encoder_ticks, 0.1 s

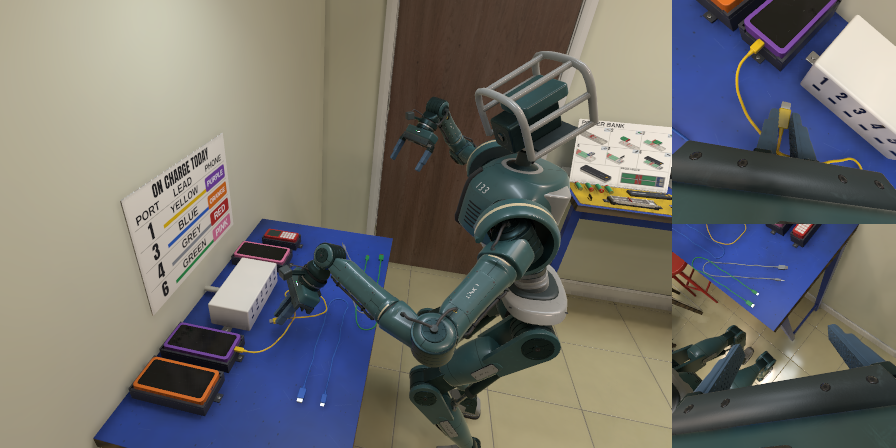R joints 39 70 4 133 -73 98 6, 338 -254 259, 37 44 -82, 77 -64 0, 110. L joints 54 55 -54 99 -142 82 66, 572 371 57, 52 29 -80, 49 -87 1, 15. Torso joints 317. Base. Camera 289 1052 782, 18 -83 -52, -97 -24 4
2489,2843,2090,3567,1212,3158,2116,110,2661,2672,1436,3175,431,2983,2800,15,317,0,0,2048

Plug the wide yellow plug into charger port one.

2489,2843,2091,3567,1212,3158,2116,110,2654,2703,1442,3183,481,2910,2695,0,317,0,0,2048
